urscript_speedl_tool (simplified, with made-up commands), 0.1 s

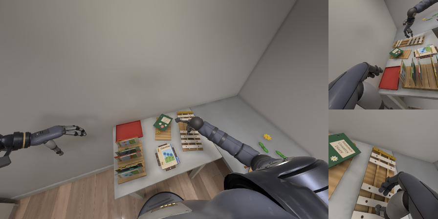R 172 681 417, -5 99 -12, 26 13 96, 28, tips 14 25 124, 24 68 125, 6 68 126, -10 40 66, -21 39 59. L -434 490 234, 23 97 8, -64 21 -74, 96, tips 15 12 123, 21 -106 124, 4 -106 125, -13 -107 122, -28 -104 102. Base. Camera 771, 0 74 68, 100 0 0

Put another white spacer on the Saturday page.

right: speedl(in_tool([-0.054, 0.123, 0.064, -0.37, -0.12, -0.69]), a=5)
right: rq_move(181)
right: set_thumb([0.000, 0.000, 0.000])
right: set_index([0.000, 0.000, 0.000])
right: set_middle([0.000, 0.000, 0.000])
right: set_ring([0.000, 0.000, 0.000])
right: set_little([0.000, 0.000, 0.000])
left: speedl(in_tool([0.000, 0.000, 0.000, 0.00, 0.00, 0.00]), a=5)
left: rq_move(0)
left: set_thumb([0.000, 0.000, 0.000])
left: set_index([0.000, 0.000, 0.000])
left: set_middle([0.000, 0.000, 0.000])
left: set_ring([0.000, 0.000, 0.000])
left: set_little([0.000, 0.000, 0.000])
set_base([0.000, 0.000, 0.00])
